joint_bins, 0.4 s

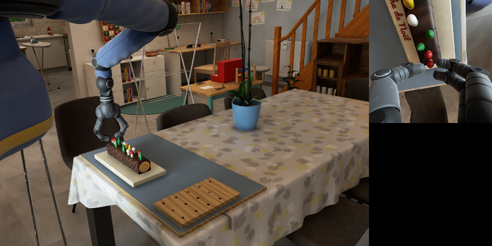R joints 82 4 -113 75 -66 -3 28, 781 120 106, 1 0 -100, -69 72 -1, 19, tips 0 -23 159, 15 20 161, -15 17 160. Torso joints 896. Camera -398 -737 670, 87 36 -34, 37 -93 -4

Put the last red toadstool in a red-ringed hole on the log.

147 136 140 154 111 135 143 39 128 129 128 128 127 127 128 128 128 127
